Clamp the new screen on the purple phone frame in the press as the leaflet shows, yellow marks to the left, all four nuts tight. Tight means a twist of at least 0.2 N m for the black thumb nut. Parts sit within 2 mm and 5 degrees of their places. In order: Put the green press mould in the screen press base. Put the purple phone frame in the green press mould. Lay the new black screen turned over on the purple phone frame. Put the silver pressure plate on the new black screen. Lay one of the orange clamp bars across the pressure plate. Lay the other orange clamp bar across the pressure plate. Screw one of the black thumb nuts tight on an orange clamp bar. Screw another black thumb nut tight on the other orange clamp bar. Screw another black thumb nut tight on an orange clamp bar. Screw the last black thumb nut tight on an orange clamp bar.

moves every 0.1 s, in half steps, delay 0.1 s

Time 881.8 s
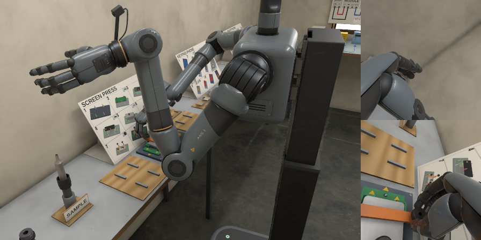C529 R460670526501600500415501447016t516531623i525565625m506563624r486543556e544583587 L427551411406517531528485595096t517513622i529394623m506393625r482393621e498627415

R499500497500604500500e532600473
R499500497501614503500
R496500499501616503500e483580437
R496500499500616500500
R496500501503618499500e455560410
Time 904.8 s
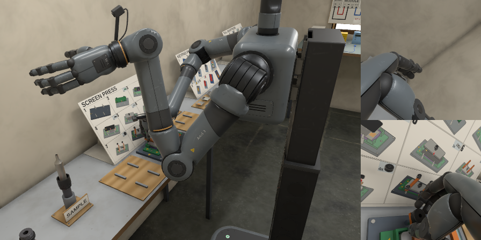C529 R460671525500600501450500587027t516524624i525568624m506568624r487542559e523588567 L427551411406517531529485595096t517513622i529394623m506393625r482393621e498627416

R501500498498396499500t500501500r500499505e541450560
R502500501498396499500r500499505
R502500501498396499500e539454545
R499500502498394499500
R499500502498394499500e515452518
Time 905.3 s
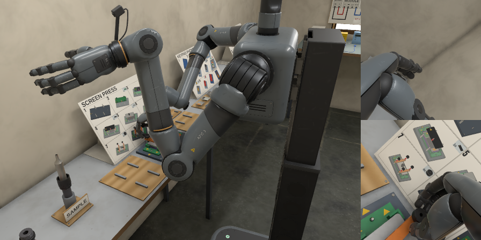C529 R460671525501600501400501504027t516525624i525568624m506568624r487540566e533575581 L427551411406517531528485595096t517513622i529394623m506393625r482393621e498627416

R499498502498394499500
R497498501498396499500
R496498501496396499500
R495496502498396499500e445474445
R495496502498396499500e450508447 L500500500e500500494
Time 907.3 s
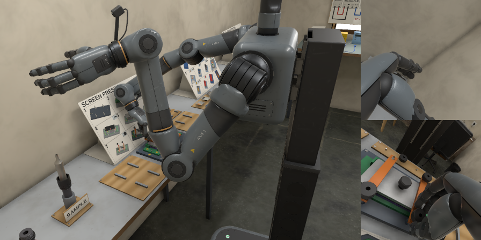C529 R459671525500600500578500437021t516528624i525566625m506565624r487540566e512583549 L427551411406517531528485595096t517513622i529394623m506393625r482393621e498627415

R500500500500542500500t501505499m500499500
R500500500500574500500t502516495i500494498m500494498r500500498
R502500501499602502500t504525491i499489496m500490495r500500497
R503500499499614502500t503523492
R503498497497616501500i499488496m500490496r500500497
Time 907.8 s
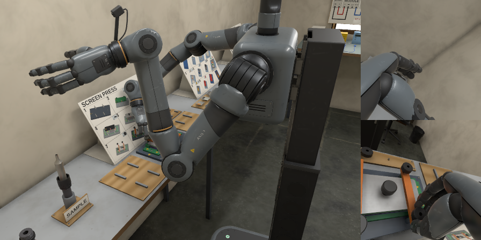C529 R459671526500600501524501403017t516531623i525565624m506563624r487540564e518577564 L427551411406517531528485595096t517513622i529394623m506393625r482393621e498627415

R503498497497618501500t504522492m500491497r500500497
R501498496497616501500
R499498496499614502500i499488497r500500497
R498498493499616502500t505521493i499489497m500492497
R498496493497616501500r500501497e469440468
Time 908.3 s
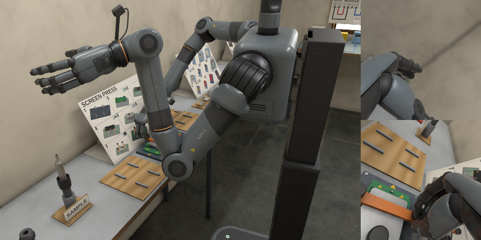C529 R460671525501600500424500435017t515530623i525564624m506563624r487540560e531566580 L427551412406517531528485595096t517513622i529394623m506393625r482393621e498627415

R495496496499616502500t505521493i499491497m500493497e471472469
R496498499502616501500t504520494i499492498e475508475
R498498499504616499500t504520494i499493498m500495498r500501499
R498498499503618499500t504519495
R497498501502616501500t504518495i499493498r500501499e459536446
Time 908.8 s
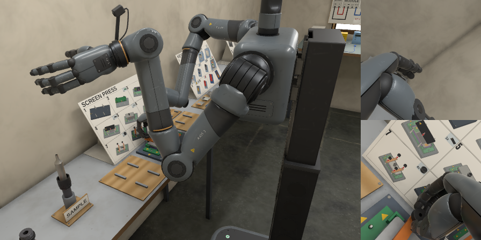C529 R460671525501600499408501540018t516529623i525564624m506563624r487542557e523562573 L427551411406517531528485595096t517513622i529394623m506393625r482393621e498627415

R497500501504614501500t504517495
R497500501504616499500t504516495i499494498m500495498e463548435
R499498504503618499500 L499500502
R499500504503610499500
R499500502501582498500t503517495i499493498e487534458
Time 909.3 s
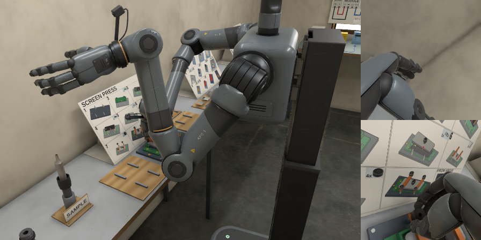C529 R460671525500600500493500600018t517529624i525564624m506563624r486543556e514575558 L427551411406517531528485595096t517513622i529394623m506393625r482393621e498627415

R501500503500550500500t503518495i499492498m500494498
R501500503502536501500t503519494 L503498503
R501500504503534499500
R499500502501532498500e504532489
R502500501500532500500t503518495e528586499
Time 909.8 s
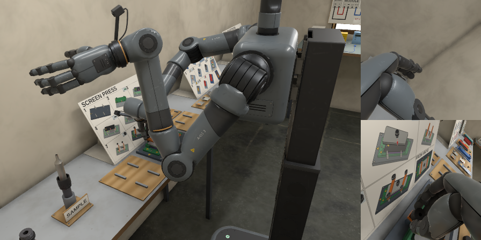C529 R460671525501600500538499593018t516529623i525564625m506563624r486543556e512581551 L427551411406517531528485595096t517513622i529394623m506393625r482393621e498626415

R503500503500532500500e541604497
R506502508500522500500t503516495e526564492
R503502503i499493498m500495498 L503500497
Rt503516495i500495498m500497498
Rt503515496
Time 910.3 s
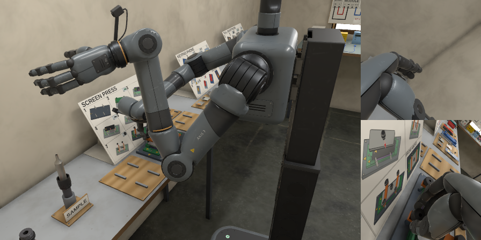C529 R459671525501600500554500584018t517529624i525564624m506562624r486543556e518598549 L427551411406517531528485595096t517513622i529394623m506393625r482393621e498626415

Rt502511497i500496499m500497499
R501500503500496500500t500504499i500498500m500499500
R498498499500492500500t500499500i500501500m500500501
R498498499500478500500t500499500i500501500m500501500
R498498499500456500500t500499500i500502500m500502500
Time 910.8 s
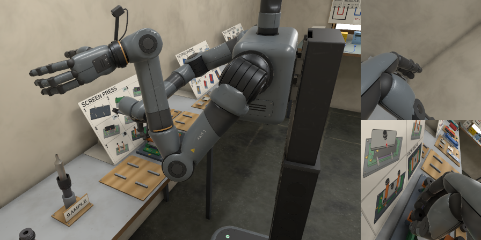C529 R459671525501600500550500586021t516527624i525565625m506563625r486543556e518597550 L427551411406517531528485595096t517513622i529394623m506393625r482393621e498627415

R498500499499430502500t500498500i500502500m500503500
R500500500500406500500t500497500i500503500m500503500e513468560
R503500499500396500500t500498500i500502500
R503500499500396500500m500502500r500499502e524454567
R503500499500396500500r500499505
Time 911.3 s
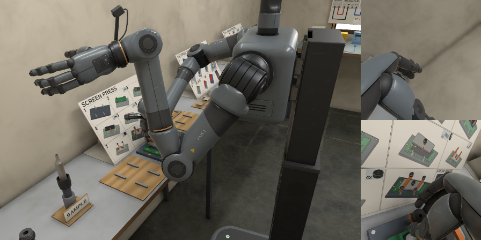C529 R459671525500600500474500597027t517524624i525568625m506567625r486543556e521591562 L427551411406517531528485595096t517513622i529394623m506393625r482393621e498627415

R500500500498396499500r500498506e533450564
R500500500498396499500t500501500r500498506
R500500500498396499500r500499505e542454557
R502500501498394499500e537450546
R499498502497394501500r500500502
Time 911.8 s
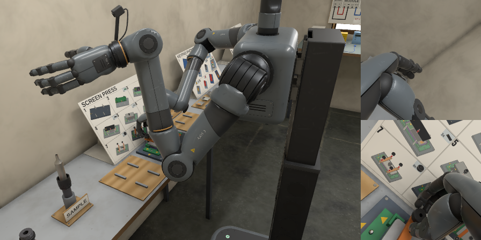C529 R460671525501600501405501530027t517525624i525568625m506568625r487540565e530578578 L427551411406517531528485595096t517513622i529394623m506393625r482393621e498627415

R499498502497396501500
R499500502498396499500r500500501e499454504
R497500501498396499500
R496498501498396499500
R495496502498396499500e444470447
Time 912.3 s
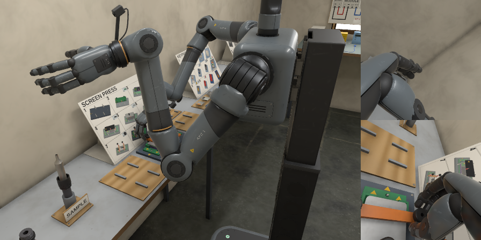C529 R460671525500600501430500428027t517525624i525568625m506568625r487540567e530563579 L427551411406517531528485595096t517513622i529394623m506393625r482393621e497627415

R495496502499394497500
R496498501499394497500e453532446 Le504500499
R496498501501396498500e467562455
R497502503501396498500e468572445
R495500502501396498500
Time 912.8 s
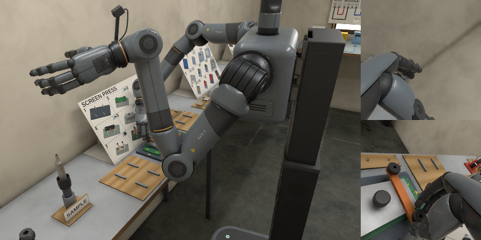C529 R460671525499600500514500401027t517525624i525568625m506568625r487540567e520568569 L427551411406517531528485595096t517513622i529394623m506393625r482393621e498627415

R496498499501398498500e461562411
R496498494501402498500e473564406
R498498495501440498500
hold
R498498499502498501500
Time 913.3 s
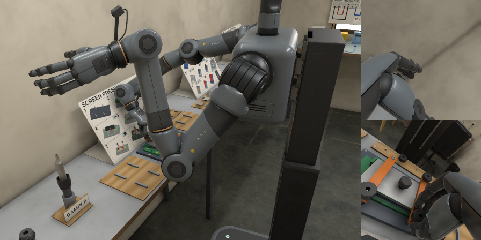C529 R459671526500600499579499439027t517525624i525568625m506568625r487540567e512583549 L427551411406517531528485595096t517513622i529394623m506393625r482393621e498627415

R500500500
hold
Rt500503500i500497500m500497500
R499500497500502500500t500505500i500495500m500495500
R499500497500508500500t500505500m500495500
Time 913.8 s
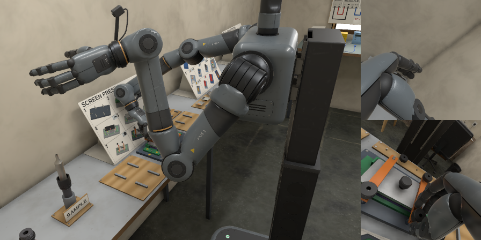C529 R459671526500600500579500439024t517527624i525567625m506567625r487540567e512583549 L427551411406517531528485595096t517513622i529394623m506393625r482393621e498627415

R500500500500522500500t500502500i500499500m500499500
R500500500500542500500t501511497i500496499m500497498r500500498
R502500501500574500500t502519494i499492497m500493496r500500497
R502500501499602502500t503520493i499491497m500491496
R503498499499614502500t503521493i499489497m500490497r500500497
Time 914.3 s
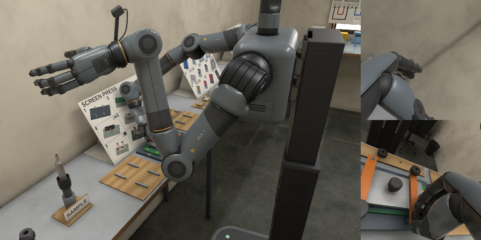C529 R459671526500600501534501406017t516530623i525564624m506563624r487540564e518577564 L427551411406517531528485595096t517513622i529394623m506393625r482393621e498627415

R503498499497616501500t503521493i499488497m500490497r500500497
R501498496497616501500m500490496r500500497
R501498496499616502500m500491496r500500497
R499498497499616502500t503519494i499491497m500492497r500500497
R499498496497616501500t503518494m500493497
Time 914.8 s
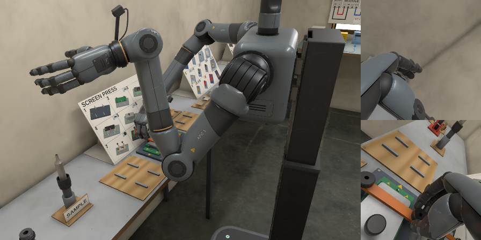C529 R460671525501600500440501420017t516530623i525564625m506563624r487540560e530569580 L427551411406517531528485595096t517513622i529394623m506393625r482393621e498627415

R498498495499616502500t503516495i499492497r500501498
R495498496499616502500t503515496i499493498m500494498e467470466
R496498499501616503500i500494498m500495498r500501499e486526487
R500498500504616499500t504517495r500501499
R499500502503616499500t504518495r500501499
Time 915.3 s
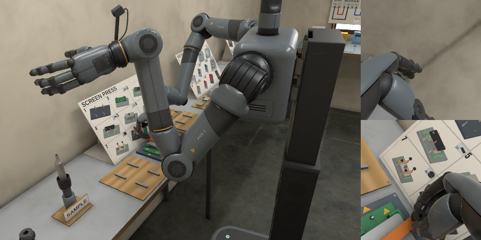C529 R460671525500600499404501529018t516529624i525563624m506563624r487541557e525564574 L427551411406517531528485595096t517513622i529394623m506393625r482393621e498627415

R498500499503616499500
R498498499503618499500e462548443
R497500501503616499500
R499500502503616499500e470550435 L499500502
R499498502503612499500
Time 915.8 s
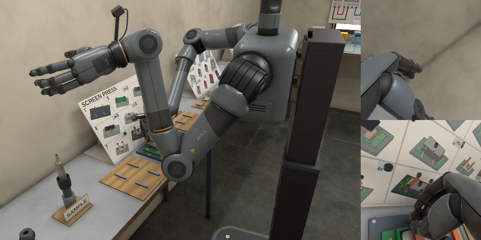C529 R460671525500600499472501596017t515529623i525563624m506563624r487542557e517575563 L427551411406517531528485595096t517513622i529394623m506393625r482393621e498627415

R501500503503584499500 L501500503
R503500503503554499500t506515496m500493498r500501500 L501498503
R503500503502542501500t507514497i499494499m500494498
R503500503500538500500t508516496i499493498m500494498
R500500500500538500500t508518495i499492498e515558486
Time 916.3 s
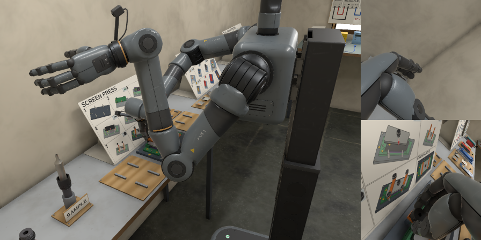C529 R460671525501600500539500592017t514529624i525564625m506561624r486543557e514585552 L427551411406517531528485595096t517513622i529394623m506393625r482393621e498626415

R499502504500536500500t508517495m500497499e529594484
R502502507501524498500t508515496i499493498e525566488
R503502503t507514496m500497499 L503500499
Ri500495498
hold
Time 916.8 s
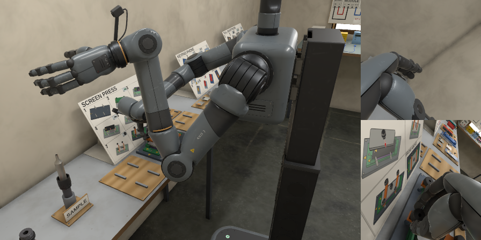C529 R460671525501600500554499584018t516528624i525563624m506562624r486543557e518598549 L427551411406517531528485595096t517513622i529394623m506393625r482393621e498627415

R501502503499498502500t504511497i500496499m500498499
R499500502499492502500t501504499i500499500m500499500
R498498499500480500500t500499500i500501500m500501500
R496498499500448500500t500499500i500501500
R496498499499416502500t500498500i500502500m500502500e510472552
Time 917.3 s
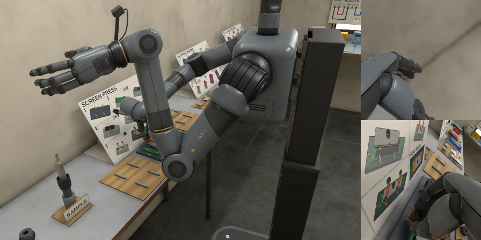C529 R459671525501600500543500590020t515527624i525564624m506563624r486543557e518597550 L427551411406517531528485595096t517513622i529394623m506393625r482393621e498627415

R500498500499402502500t500498500i500502500m500502500
R501500498500398500500t500498500m500502500
R503502499500400500500e523456563
R501500498500400500500t501500500m500502500r500498504
R503500499498400499500t501501500i500501500r500497506e532452562
